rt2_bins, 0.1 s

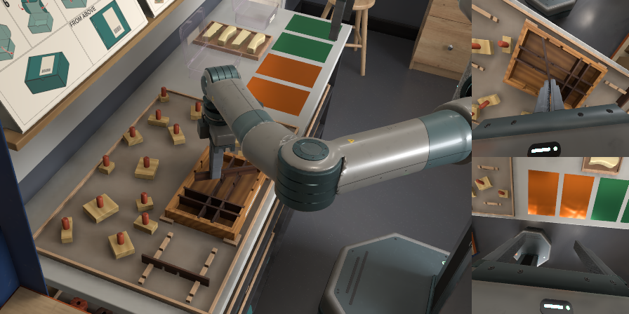R 482 -202 261, 0 0 -100, 0 -100 0, 128. L 607 350 79, 0 0 -100, -64 77 0, 4. Base. Camera 251 1202 953, 25 -70 -66, -91 -40 8

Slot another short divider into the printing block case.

0 128 128 128 128 128 128 0 130 120 128 128 127 104 255 128 128 128
